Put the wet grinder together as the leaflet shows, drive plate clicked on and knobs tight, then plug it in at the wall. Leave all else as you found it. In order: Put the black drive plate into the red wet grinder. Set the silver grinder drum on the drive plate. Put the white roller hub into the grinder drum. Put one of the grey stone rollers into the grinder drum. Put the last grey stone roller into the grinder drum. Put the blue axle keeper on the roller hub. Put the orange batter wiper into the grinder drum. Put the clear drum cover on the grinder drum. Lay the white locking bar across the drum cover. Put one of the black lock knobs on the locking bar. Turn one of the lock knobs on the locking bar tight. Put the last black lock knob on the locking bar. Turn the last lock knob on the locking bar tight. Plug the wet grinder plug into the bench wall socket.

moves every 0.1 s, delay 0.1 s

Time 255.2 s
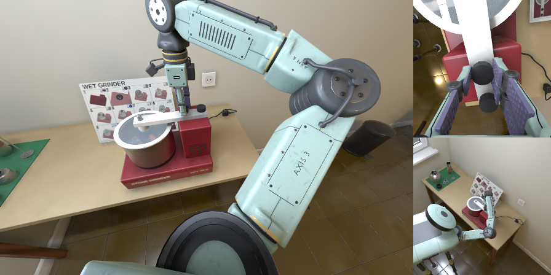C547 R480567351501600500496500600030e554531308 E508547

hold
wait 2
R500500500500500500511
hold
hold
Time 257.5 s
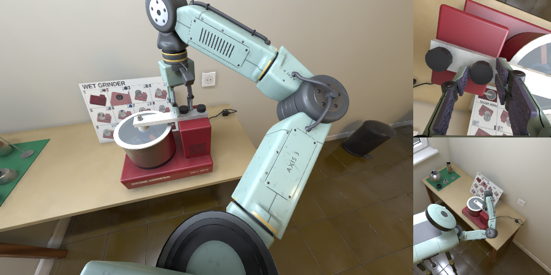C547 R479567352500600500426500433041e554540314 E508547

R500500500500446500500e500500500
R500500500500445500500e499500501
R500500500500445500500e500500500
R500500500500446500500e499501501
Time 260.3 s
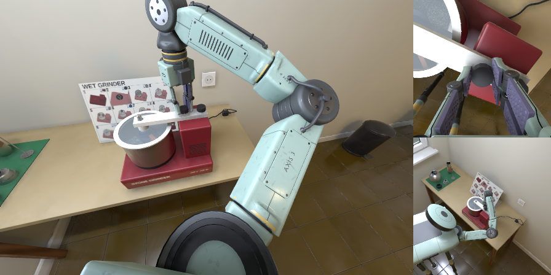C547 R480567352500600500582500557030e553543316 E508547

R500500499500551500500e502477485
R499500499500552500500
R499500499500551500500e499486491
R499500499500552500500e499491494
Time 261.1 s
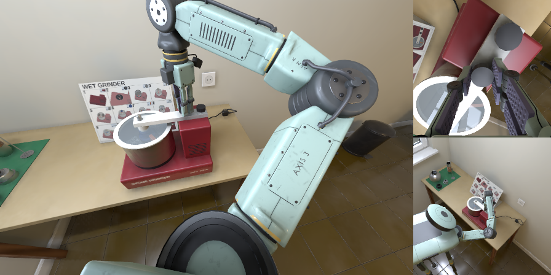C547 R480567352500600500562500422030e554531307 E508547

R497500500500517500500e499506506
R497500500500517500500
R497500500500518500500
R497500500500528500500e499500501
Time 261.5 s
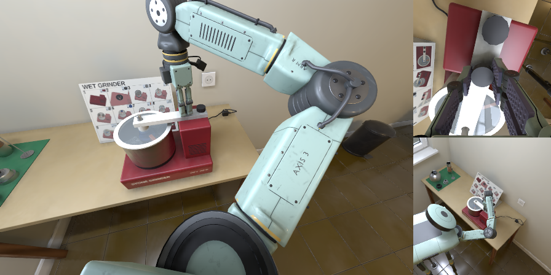C547 R480567352501600500539500408030e554531308 E508547

R497500500500541501500e499503503
R496500500500537501500e499506505
R496500501500526501500e499504503
R496500501500518501500
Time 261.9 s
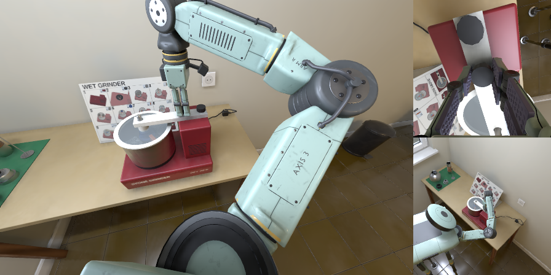C547 R480567352501600500489500401030e554533309 E508547

R496500501500517501500
R496500501501517501500e500499500
R496500501501518501500e501506504
R496500502500528501500e500501501
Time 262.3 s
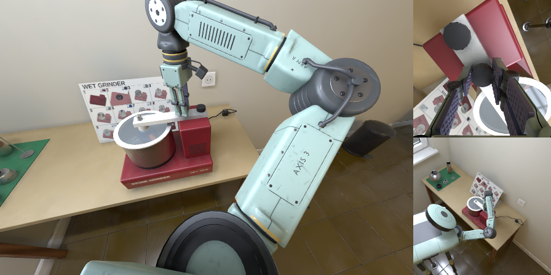C547 R480567351502600500463501407029e554532309 E508547

R497500502500542501500e499500500
R497500502501549501500e500501500
R497500502501551501500e500500500
R497500502501552501500e500501501
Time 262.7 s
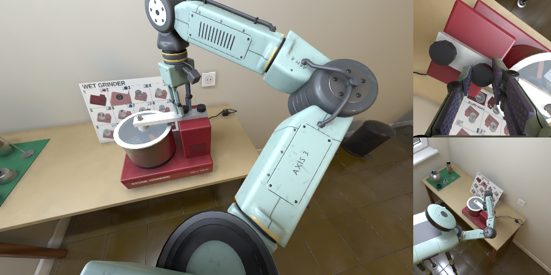C547 R480567351502600499415501447029e554531308 E508547

R497500503502551501500e500498499
R497500503502552501500e501500500
R498500503502552501500e501505503
R498500503501551501500e500502501
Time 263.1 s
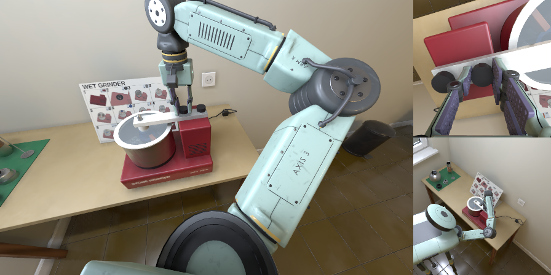C547 R480567351501600499401501513029e554531308 E508547

R499500503501551501500e500501500
R499500503502551500500e500500500
R499500503502552500500e500499499
R499500503502552500500e500496497
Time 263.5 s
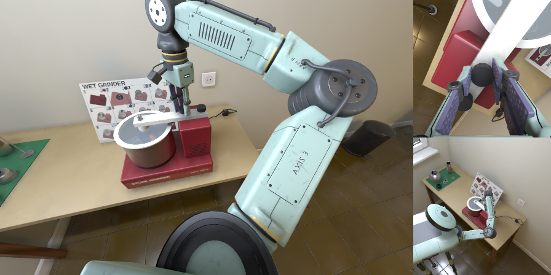C547 R480567351501600499438501578029e554532309 E508547

R500500502502550500500e501497497
R500500502502533500500
R500500502502514500500
hold
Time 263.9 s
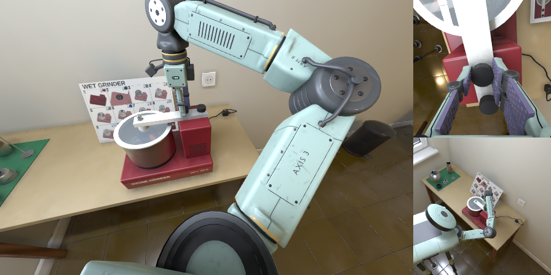C547 R480567351501600499500501600029e554531308 E508547

hold
R500500501502500500512
hold
hold
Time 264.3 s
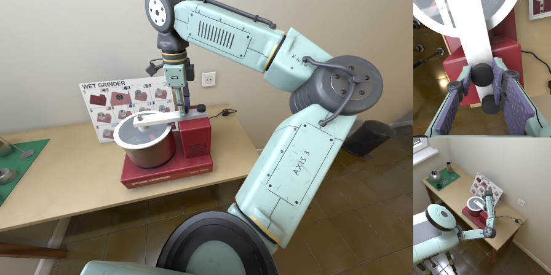C547 R480567351501600499503501600030e554530307 E508547

hold
hold
hold
R500500500500492500500
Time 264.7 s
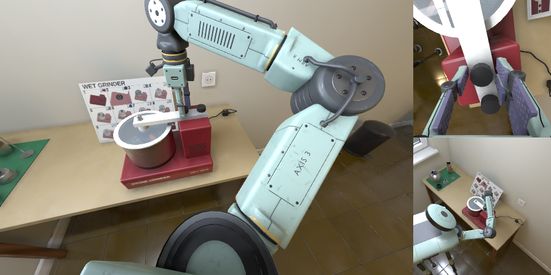C547 R480567352501600500503500600042e554530307 E508547

R500500500500472500500
R500500500499455500500
R500501501499450500500e499522515
R500500500500450500500
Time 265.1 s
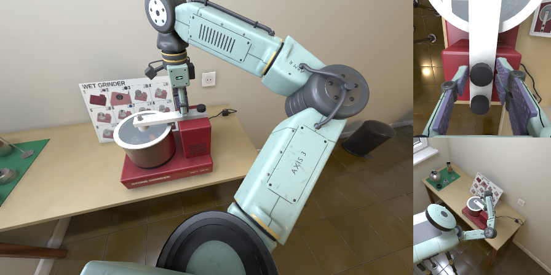C547 R480567352500600500465500594042e554536311 E508547

R500500500500448500500e499509506
R500501500500449499500e499501502
R500500500500448499500e499498500
R500500500500449500500e500497498
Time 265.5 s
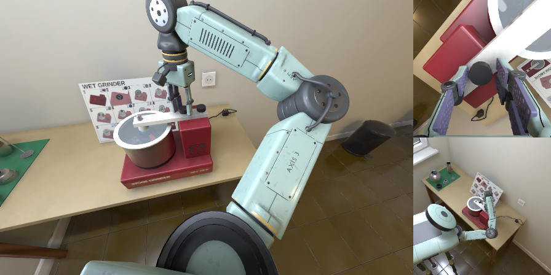C547 R480568352501600500406500534042e554541314 E508547

R500500500499448500500e500500500
R500500500499450500500e500498499
R500500500500450500500e500502501
R500500500500449500500e500501500
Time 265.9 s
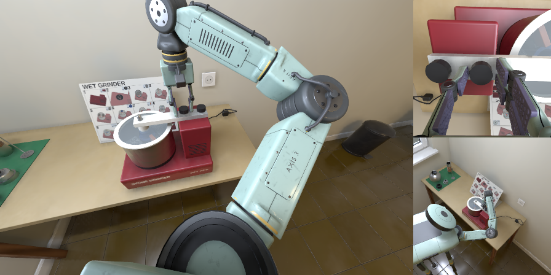C547 R480567352500600500409500458042e554541314 E508547

R500500500500449500500e499501501
R500499500500449500500e500499500
R500500500500449500500e500497499
R500500500500449500500e500499500
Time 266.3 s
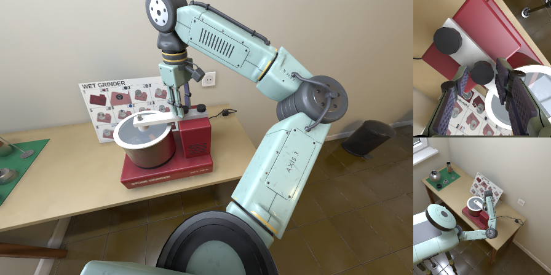C547 R480567352500600500455500411042e554541314 E508547

R500500500500448500500e500498499
R500500500500449500500e499503502
R500500500500448500500e500501500
R500500500500449500500e499500500
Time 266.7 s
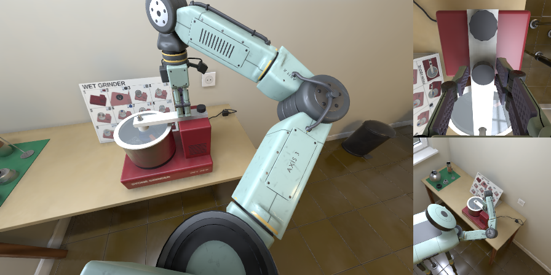C547 R480567352500600500531500405042e554541314 E508547

R500500500500448500500e500498499
R500500500500449500500e500498499
R500500500500449500500e499500501
R500500500500448500500e500498499
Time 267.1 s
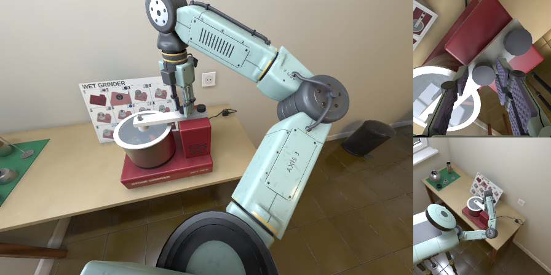C547 R480567352500600500593500462042e554540314 E508547

R500500500500448500500e499502502
R500500500500449500500e499501501
R500501500500449500500e499504503
R500500500500457500500
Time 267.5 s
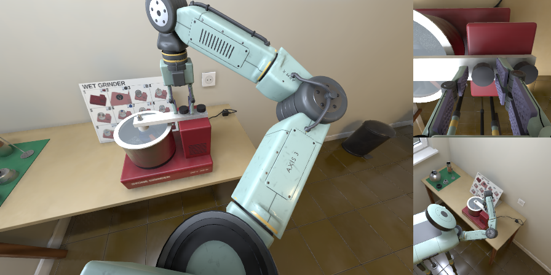C547 R479567352500600500595500530042e554541314 E508547

R500500500500476500500
hold
hold
R500500499500500500477
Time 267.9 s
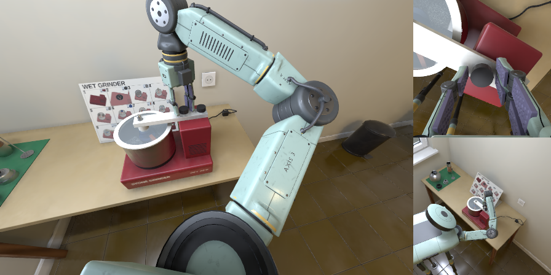C547 R480567352500600501576500565042e554544316 E508547

R500500500
hold
hold
hold
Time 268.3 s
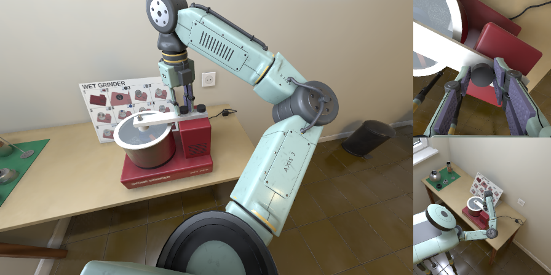C547 R480567352500600501576500565031e554544316 E508547

hold
hold
hold
R500500500500509500500e500493496
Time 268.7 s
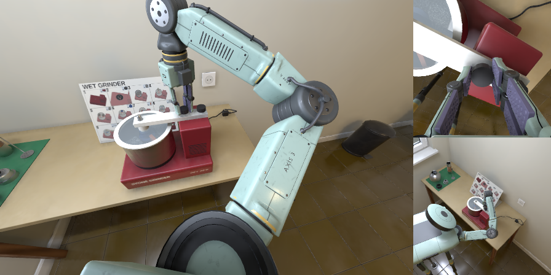C547 R480567352500600501576500565030e554544316 E508547

R500500500500529500500
R500500500500544500500e502480488
R500500500500551500500
R499500499500551500500e500476485
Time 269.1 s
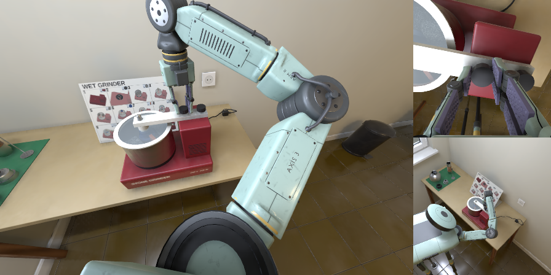C547 R480568352500600500598500522029e555537312 E508547

R499500499500550500500e499483489
R499500499500552500500e499491494
R499500499500551500500e499499500
R498500499500551500500e498499501
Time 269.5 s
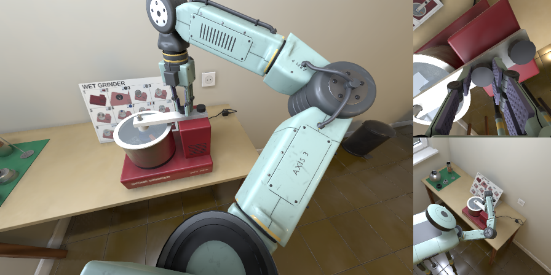C547 R480567352500600500590500456029e555532308 E508547

R498500500500551500500e498499501
R497500500500550500500e498500501
R497500500500551500500e498498500
R497500500500551500500e499500502
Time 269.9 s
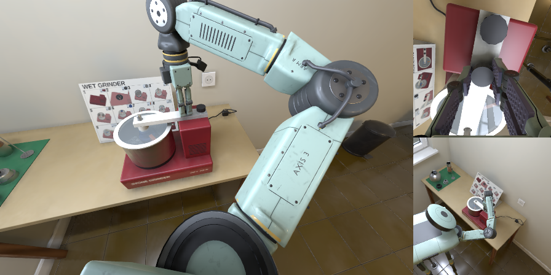C547 R480567352501600500533500406029e554532308 E508547

R497500500500552500500e499499501
R497500501501552501500e499500501
R497500501501551501500e500505503
R497500502501551501500e499502502
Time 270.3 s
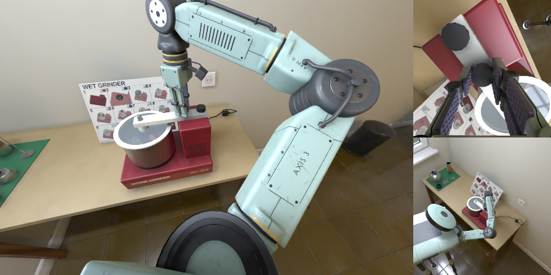C547 R480568351501600500448500415029e554533309 E508547

R497500502501551500500e499500501
R497500502501551500500e499500501
R497500502501551500500e499498499
R498500502502551500500e500501501
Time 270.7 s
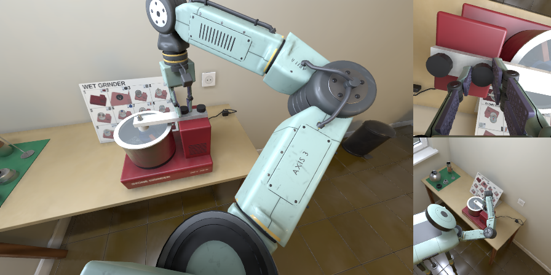C547 R480568351501600499406500466029e554532309 E508547

R498500503502552500500e500499500
R498500503501552500500e499499500
R498500503501551500500e499500501
R499500503501552500500e499501501
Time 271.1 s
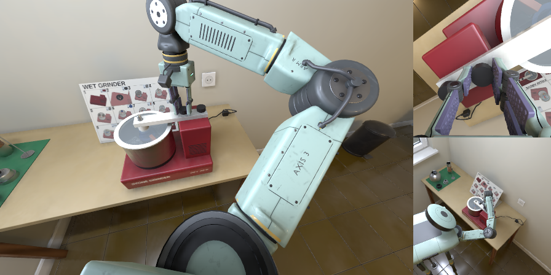C547 R480568351500600499413501550029e554532308 E508547

R499500503501551500500e499502502
R499500502501552499500e499497499
R499500502501552499500e499496498
R500500502501544499500
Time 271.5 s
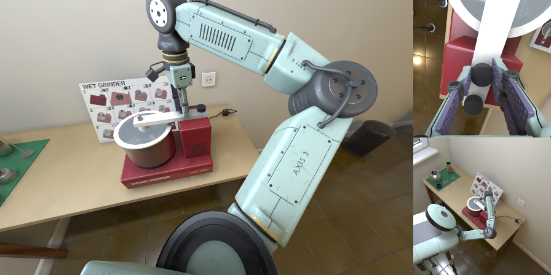C547 R480568351500600499464501593029e554532308 E508547

R500500502501523500500
hold
hold
R500500500500500500500
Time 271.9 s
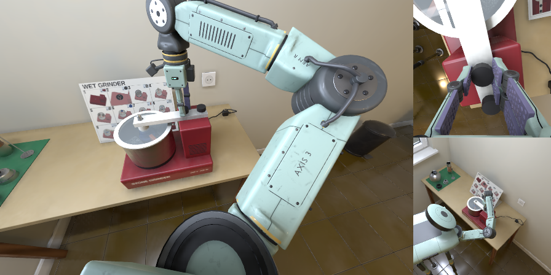C547 R480568351500600499504501600029e554530307 E508547

hold
hold
hold
R500500500500500500512
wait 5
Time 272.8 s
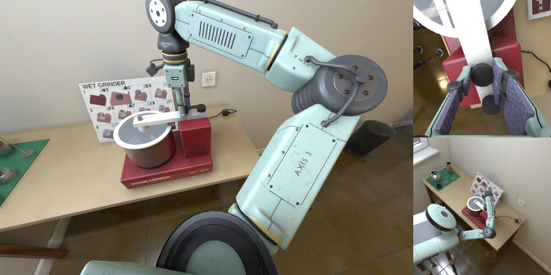C547 R480568351500600499504501600033e554530307 E508547

hold
hold
R500500500500499500500
R500500501501486500500
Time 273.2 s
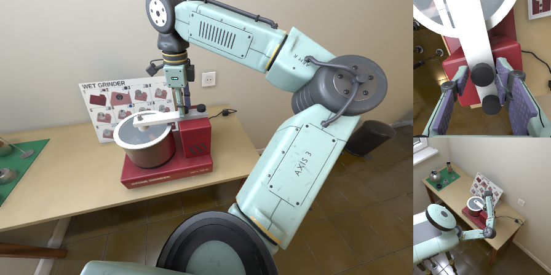C547 R480568351500600499503501600041e554530307 E508547

R500500501501466500500
R500500501500453499500e499519514
R500500501500449499500
R499500500500449500500
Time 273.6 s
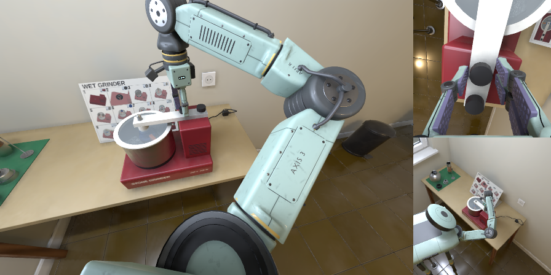C547 R480567352500600500444500583041e554538312 E508547

R500500500499449500500e498509507
R500501500499448499500e499500501
R500500500500448500500e500497499
R500500500500449500500e501498498
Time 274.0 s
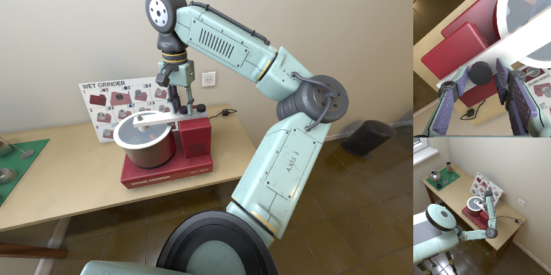C547 R480568352500600500402500519041e554541314 E508547

R500500500500449500500e500500500
R500500500500450500500e500498499
R500500500500450500500e499502502
R500500500500449500500e499501501
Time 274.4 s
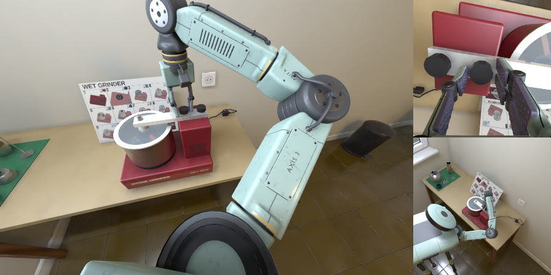C547 R480568352500600500411500454041e554540314 E508547

R500500500500448500500e499501501
R500500500500449500500e500498499
R500500500500448500500e500498499
R500500500500449500500e500500500
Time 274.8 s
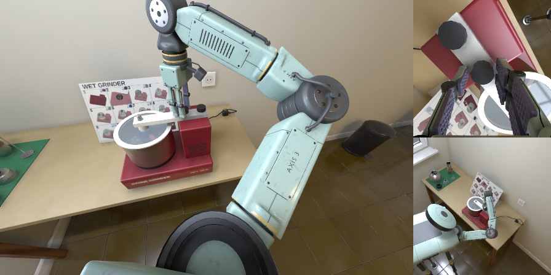C547 R480568352500600500479500402041e554540314 E508547

R500500500500449500500e500498499
R500500500500449499500e499502502
R500500500500449499500e499500501
R500500500499449500500e499501501
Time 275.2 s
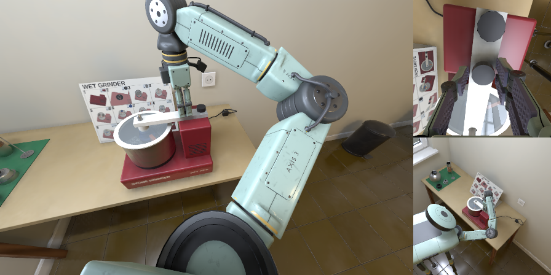C547 R479568352501600500553500415041e554541314 E508547

R500500500499448500500e501500499
R500500500500448500500e501498498
R500500500500448500500e501500499
R500500500500449500500e501498498
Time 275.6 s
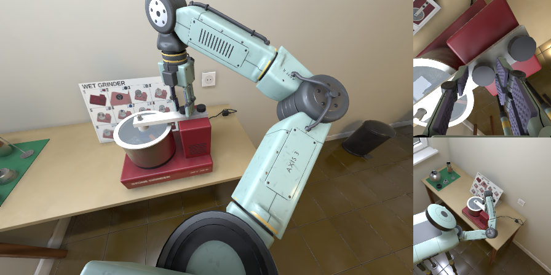C547 R480568352501600500595499468041e554540314 E508547

R500500500500449500500e501503501
R500500500500449500500e500501501
R500500500499449500500e499504503
R500500500499463500500
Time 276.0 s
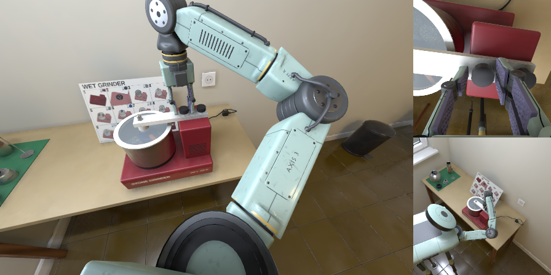C547 R480568352501600500590499543041e554541314 E508547

R500500500500483500500
hold
R500500500500500500477
hold
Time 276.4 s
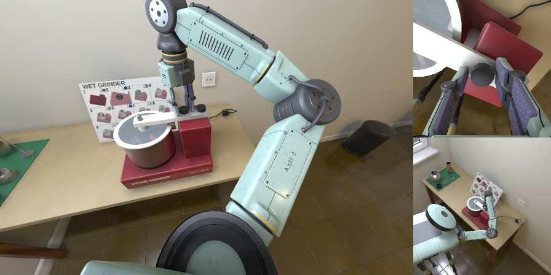C547 R480568352500600500577500564040e554543316 E508547

hold
hold
hold
hold
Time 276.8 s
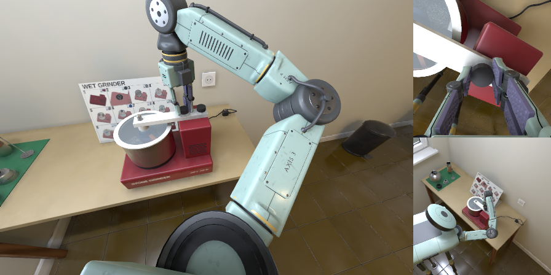C547 R480568352500600500577500564030e554543316 E508547

hold
hold
hold
R500500500500514500500e501492495
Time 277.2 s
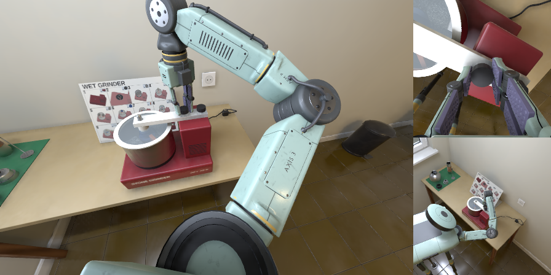C547 R480568352500600500577500564030e553543316 E508547

R500500499500535500500
R500500499501547500500e502479486
R499500499501551500500e502476484
R499500499500552500500
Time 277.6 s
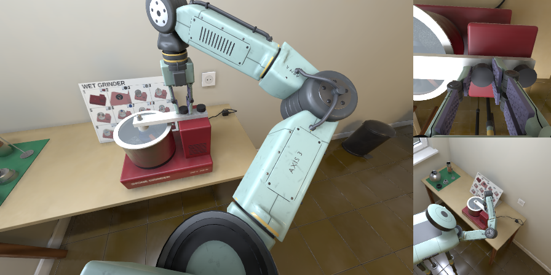C547 R480567352500600500599500516030e554538312 E508547

R499500499500552500500e499490494
R498500499500552500500e499497498
R498500499500551500500e499497499
R498500499500551500500e499500501
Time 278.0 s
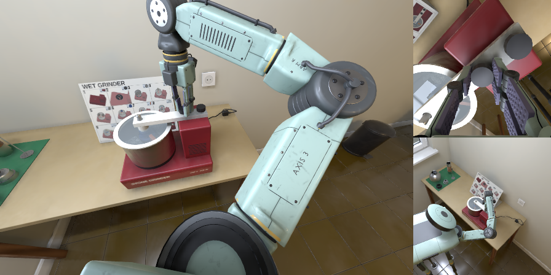C547 R480568352500600500582500443030e554533309 E508547

R497500500501552500500e499499500
R497500500501543500500e499502502
R497500500500529500500
R497500500500519500500
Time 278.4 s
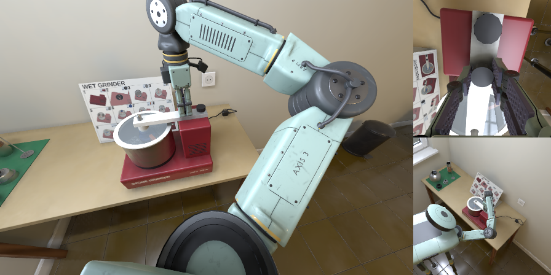C547 R480568352501600500524500403030e554532308 E508547

R497500501500517500500
R497500501500517501500e499500501
R496500501500517501500e499506505
R496500501501526501500e499501502
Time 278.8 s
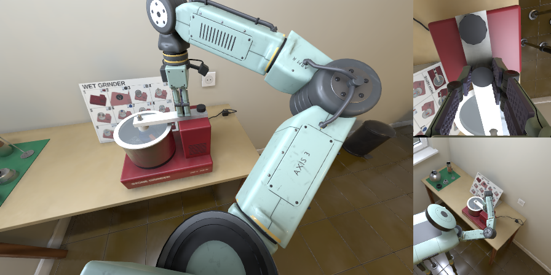C547 R480568352501600500501500400030e554531308 E508547

R496500501501540501500e499501501
R497500501501540501500e499499500
R497500502501528500500e499501501
R497500502501520500500e499505505
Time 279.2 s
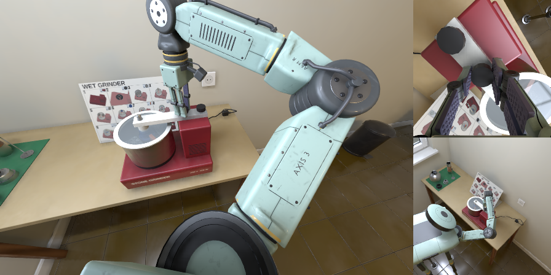C547 R480568351501600499452500412030e554532308 E508547

R497500502501517501500
R497500502501517501500
R497500502501517501500
R497500502501526500500e499502502
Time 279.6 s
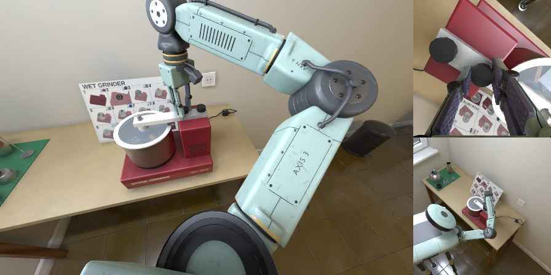C547 R480568351501600499431500428030e554532309 E508547

R497500503501540500500e499502502
R497500503502549500500e500501501
R497500503502552500500e500500501
R498500503502551500500e500498499
